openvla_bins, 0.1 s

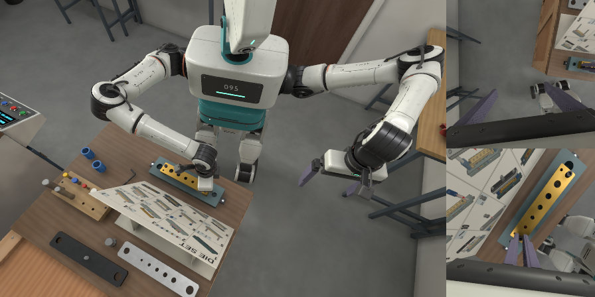R -62 148 876, -3 48 88, 0 -88 48, 12. L 298 110 649, -4 48 88, -98 -19 6, 128. Base. Camera 910, 4 -48 -88

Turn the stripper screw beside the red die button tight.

128 128 128 128 128 128 43 128 128 128 128 128 128 255 128 128 128
